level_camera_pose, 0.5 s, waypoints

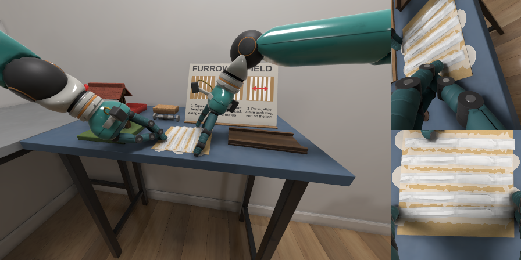R 14 175 343, -42 90 7, 10 -3 99, 126, tips 0 -80 143, 12 76 145, -12 82 143. L -115 181 310, 65 70 30, -36 63 -68, 0, tips 0 -26 138, 12 -24 156, -12 -23 156. Base. Head -5 25. Camera 989, 0 42 91, 100 0 0
R503544336458590507510497599126t500500500i500500500m500500500 L471545327565570530464563432000t500500500i500500500m500500500 B500500500 E500500

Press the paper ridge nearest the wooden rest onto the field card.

R505544335458590507510497599125t500502501i500502500m500495503 L471546327565570530464563431000t500494495i500507499m500506499 B499500500 E502499
